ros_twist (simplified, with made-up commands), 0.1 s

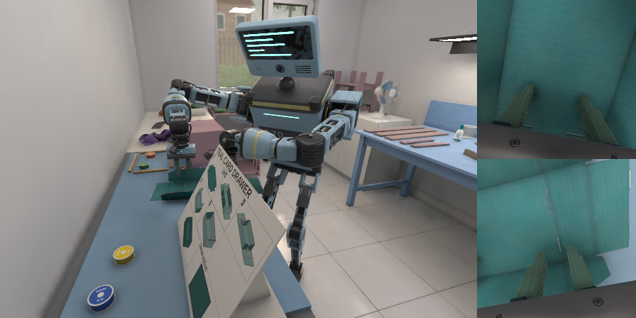R 519 -281 79, -1 0 -100, 63 -77 -1, 29. L 442 -137 27, 12 -15 -98, -78 -63 0, 60. Base. Camera 1154 383 509, -79 -48 -38, -53 85 1

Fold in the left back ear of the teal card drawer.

right_twist: {linear: {x: -0.079, y: -0.176, z: 0.046}, angular: {x: -0.02, y: -0.02, z: -0.01}}
right_gripper: {position: 0.000}
left_twist: {linear: {x: 0.000, y: 0.000, z: 0.000}, angular: {x: 0.00, y: 0.00, z: 0.00}}
left_gripper: {position: 0.060}
cmd_vel: {linear: {x: 0.000, y: 0.000}, angular: {z: 0.00}}
